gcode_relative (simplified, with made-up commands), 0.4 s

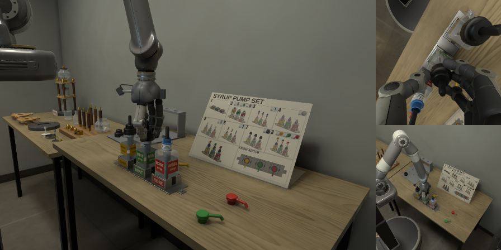R 414 -115 152, 0 1 -100, 71 71 0, 39, tips 0 -27 175, 30 17 174, 0 35 179, -30 18 174. Base. Camera 89 -882 381, 52 82 -23, 85 -53 3

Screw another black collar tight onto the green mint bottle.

G91 G1 X-1.1 Y3.1 Z-0.2 A0.1 B0.0 C-44.5 S23.7
M100 (thumb) 0.0 -0.5 0.1
M100 (index) 0.0 -0.2 0.7
M100 (middle) 0.0 -2.5 -0.9
